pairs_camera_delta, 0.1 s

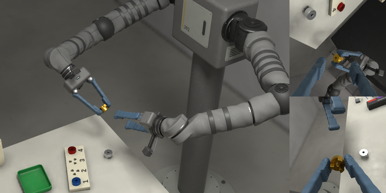R -154 41 1744, 69 73 -4, -67 61 -43, 28. L -71 82 1652, -72 -9 69, -54 -56 -63, 52. Camera 2084, 4 -80 -60

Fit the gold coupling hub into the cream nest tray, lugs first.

R: position x=+1 y=-8 z=-9 rotation rx=-2.9 ry=+11.4 rz=-4.4 grip=-28 | L: position x=-12 y=-6 z=+8 rotation rx=+3.0 ry=-2.4 rz=+0.8
